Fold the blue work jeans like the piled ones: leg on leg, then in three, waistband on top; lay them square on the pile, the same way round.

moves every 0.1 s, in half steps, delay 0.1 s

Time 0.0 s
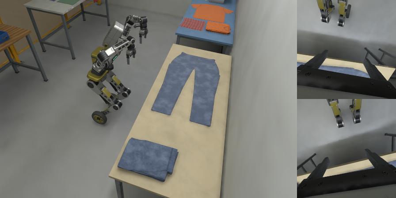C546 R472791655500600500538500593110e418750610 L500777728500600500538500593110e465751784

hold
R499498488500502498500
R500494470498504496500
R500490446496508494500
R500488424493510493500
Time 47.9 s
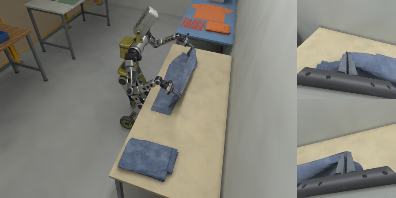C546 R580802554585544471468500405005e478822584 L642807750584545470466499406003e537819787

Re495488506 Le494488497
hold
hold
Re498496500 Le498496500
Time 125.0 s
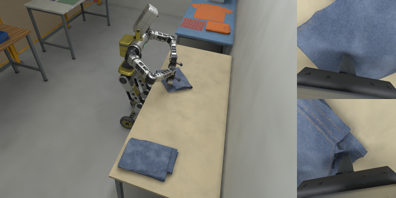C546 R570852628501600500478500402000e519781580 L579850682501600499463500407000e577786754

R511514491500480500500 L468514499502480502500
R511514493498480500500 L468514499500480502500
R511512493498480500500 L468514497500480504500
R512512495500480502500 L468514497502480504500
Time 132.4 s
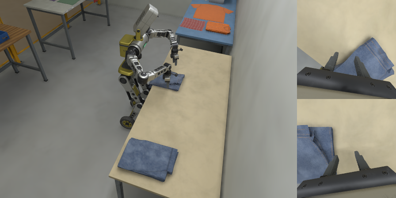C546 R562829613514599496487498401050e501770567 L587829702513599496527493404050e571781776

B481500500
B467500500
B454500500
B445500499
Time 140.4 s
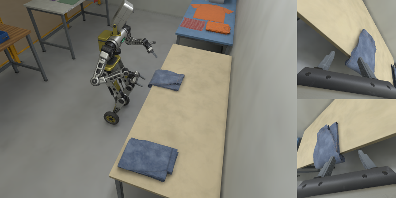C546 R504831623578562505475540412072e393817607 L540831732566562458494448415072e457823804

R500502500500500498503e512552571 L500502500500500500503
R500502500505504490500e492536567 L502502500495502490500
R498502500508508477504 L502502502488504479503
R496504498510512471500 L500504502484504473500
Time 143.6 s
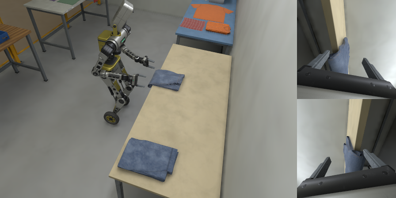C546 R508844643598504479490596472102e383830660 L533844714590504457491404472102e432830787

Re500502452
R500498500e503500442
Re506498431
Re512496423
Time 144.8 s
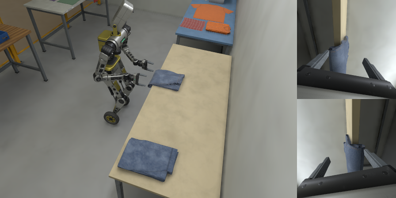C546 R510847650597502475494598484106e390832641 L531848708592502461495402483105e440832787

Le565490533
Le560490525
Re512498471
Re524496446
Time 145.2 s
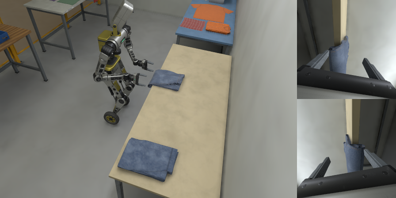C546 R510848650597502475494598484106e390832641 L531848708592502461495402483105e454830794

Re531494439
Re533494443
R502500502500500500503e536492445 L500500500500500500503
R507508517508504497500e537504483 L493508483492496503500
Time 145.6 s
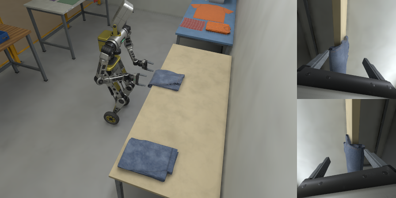C546 R510848650597502475494598483106e396831629 L531848708592502461495402483105e455829794

R514522545519510492500e541522533 L482522457480492506500
R514522547519508492500e534524543 L482522457480492506500e500522448
R508510523510504495500e518510521 L492510477490496503500e520508478
Le532498501
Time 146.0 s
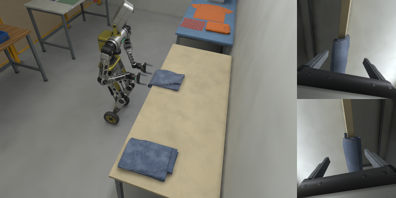C546 R513851656595501470497600494109e404834631 L528851701594501465498400493108e453833787

R500500500 Le529496508
Re513498485 L500500502500500500500
Re522494472 L500500500
R502502504502500500500e524496480 L498502496498500500500
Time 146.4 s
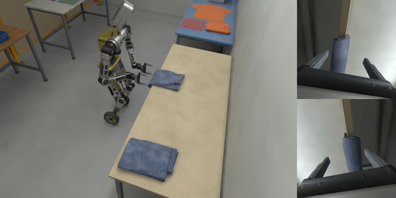C546 R513851657595500470498600494109e405834630 L528851701594500465498400494108e459833787

R505508518508502497500e525506506 L493508483492496503500
R508512527510504495500e526510520 L490512475488494503500
R505508518506504498500e517508515 L493508483
hold
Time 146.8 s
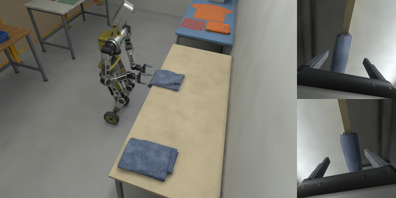C546 R514853661595500468500600499109e411834630 L526853697595500468500400500108e457834783

hold
hold
R500500500
hold
hold
L502502500
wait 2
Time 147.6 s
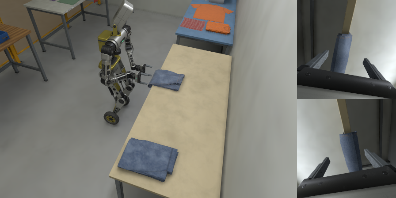C546 R514853661595500467500600500109e411835630 L526853697595500468500400500108e457835782

hold
R508504497 L506502498
R516508495502500500500 L516506495
R525512492 L525508492
R533512489 L533508489
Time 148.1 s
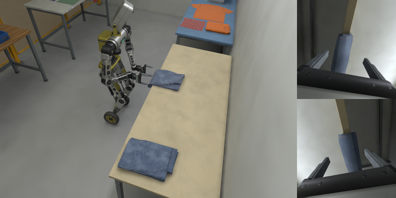C546 R516854660595500467500600501109e412835631 L529854696595500468500400500108e458835781

R537508489 L535508489500500502500
R537502487 L537504489
R537502487 L537502487
R537500487 L537500487
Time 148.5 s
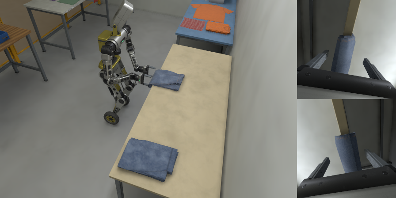C546 R523855658595500468500600500109e418835631 L535855694595500468500400500108e462835778

R531500491 L529500490
R521500492500500500494 L522500494500500500494
R510498495 L510498497
R502494500500500500490 L502494500500500500488
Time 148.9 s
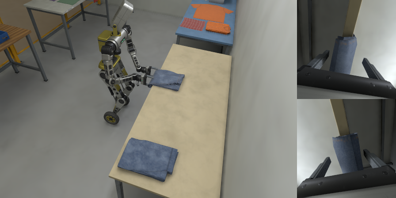C546 R530855656595500467500600500102e422835632 L542855692595500468500400500104e466836775

R498492500 L498492500
R496494500500500500490 L498494500500500500490
R498494500 L498494500
R500494500500500500490 L498494500500500500491
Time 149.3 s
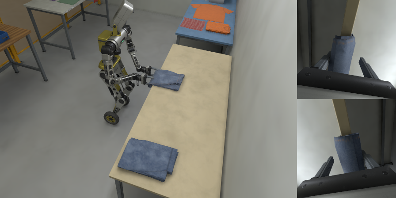C546 R530854656595500467500600501083e422835631 L542854692595500468500400500082e466836775

R500496500 L500496500
R500496500500500500490 L500496500500500500489
R500496500 L500496500
R500496500500500500490 L500496500500500500490
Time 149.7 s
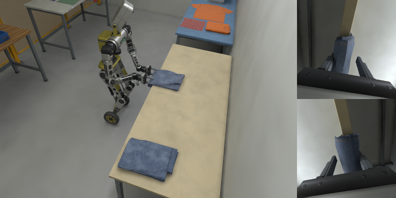C546 R530853656595500467500600501063e422835631 L542853692595501468501400500062e465836775

hold
R500498500 L502498500
R500498500500500500491 L502498500500500500492
hold
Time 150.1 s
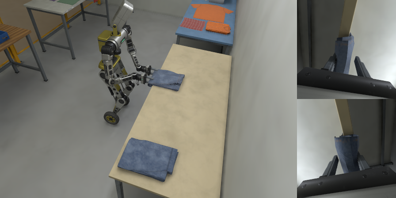C546 R530853656595500468500600501053e422835631 L542852692595501468501400500052e465836775

hold
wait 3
R496496500 L494496502
R490492503 L488492505
R486488503 L486490505
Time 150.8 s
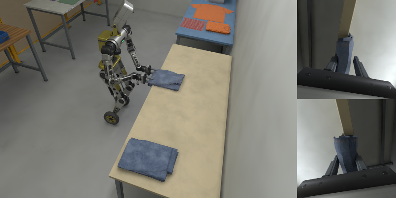C546 R529852656595500468500600501044e421835631 L541852692595501468501400500044e465836775

R486488505 L486488505
R488488505 L488488505
R490488503 L490488505
R492488503 L492488503
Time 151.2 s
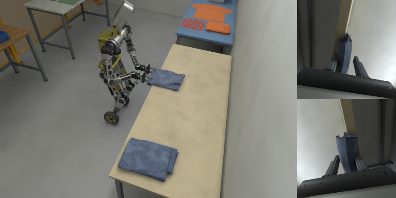C546 R526849657595501468500600501044e419835631 L539849693595501468501400500044e463835777

R494488502 L494490502
hold
L500498500
hold
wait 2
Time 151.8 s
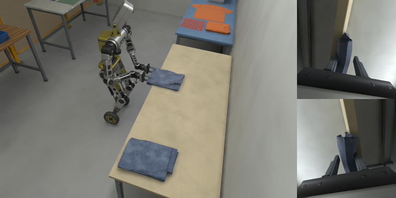C546 R525848657595500468500600501044e418835630 L538847693595501468501400500044e462835778

hold
R502498500
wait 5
R506502498 L504500498
R512504495 L510502497
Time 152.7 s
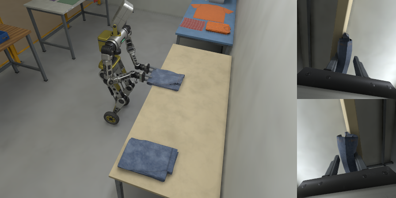C546 R525848657595500468500600501044e418835630 L538847693595501468501400500044e462835778

R514502495 L514502495
R514502495 L514502495
R514500495 L514500497
R512500497500500500492 L512502497500500500492
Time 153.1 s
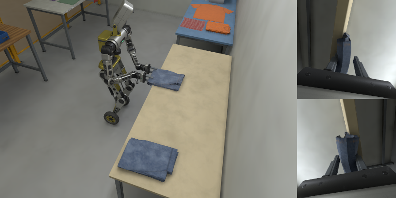C546 R528848656595500467500600501044e420835631 L540848692595501468501400500044e464835777

R506504498 L506504498
R502508498500500500492 L502506498500500500492
R500508500 L500508500
R500508500500500500490 L500510500500500500490
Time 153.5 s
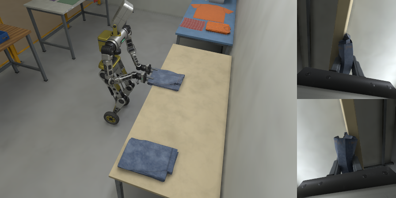C546 R529849656595500467500600501028e421835631 L542849692595501468501400500028e465836776

R500510500500500500490 L500510500500500500490
R500510500500500500490 L500508500500500500491
R502508500500500500490 L500508500500500500491
R500506500500500500497 L500508500
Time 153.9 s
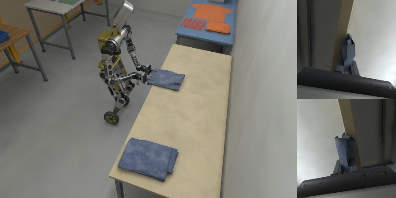C546 R529851656595500467500600501015e421835631 L541851692595501468501400500012e465836776

R500504500
R500504500500500500495
hold
R500500500500500500490 L500500500500500500494
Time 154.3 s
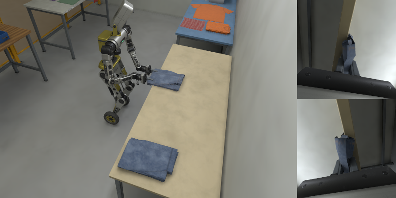C546 R529852656595500467500600501016e421835631 L541852692595501468501400500012e465836775

L500500500500500500494
R500502500500500500493 L500500500500500500495
R500502498500500500493 L500500500500500500495
R502500500500498502493 L500500500500500500495
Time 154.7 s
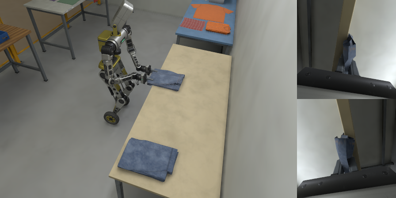C546 R529852656595500467501600501014e421835631 L541852692595501468501400500010e465836775

R502500500
R500500498500500500500
hold
R500502500
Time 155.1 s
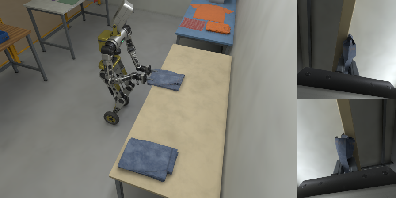C546 R529852656595500468500600501014e421835631 L541852692595501468501400500010e465836775

hold
hold
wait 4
R500488500500500502500 L502488500
R500474500500500504500 L502472500500500502500e507496509
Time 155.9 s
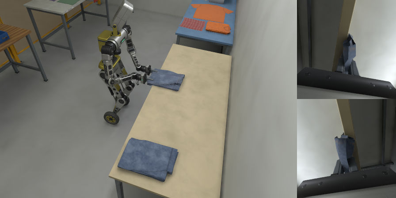C546 R529852656595500468500600501014e421835631 L541851692595501468501400500010e465836775

R500458500500500506500 L502458500500500504500e505496512
R502446498500500506500e501496488 L502446500502500506500
R506440498503500510500e507496487 L506442500503500508500
R510440497503500512500 L510442497505500512500
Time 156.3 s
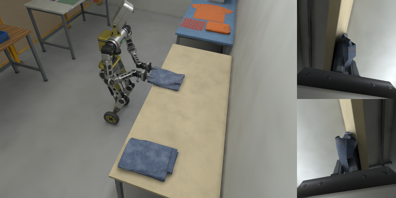C546 R529844656595504468496600501014e420835630 L542843692595504468504400499010e465835777

R514442495503500512500 L514444497505500514500
R515444493505500514500 L516444495505500514500
R518446495505500516500 L520446494505500514500
R520446494505500516500 L520446494505500516500
